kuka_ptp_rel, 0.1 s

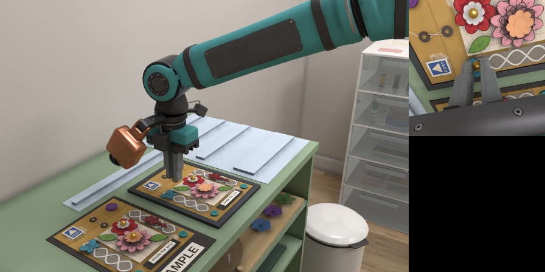R joints 0 3 110 0 67 -79, 660 0 48, 0 0 -100, -98 19 0, 11. Camera 290 671 494, 36 -83 -42, -92 -39 -2

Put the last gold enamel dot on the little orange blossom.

PTP_REL {A1 0.34, A2 -0.95, A3 1.14, A4 0.00, A5 -0.17, A6 -0.34}
GRIP(8.4)
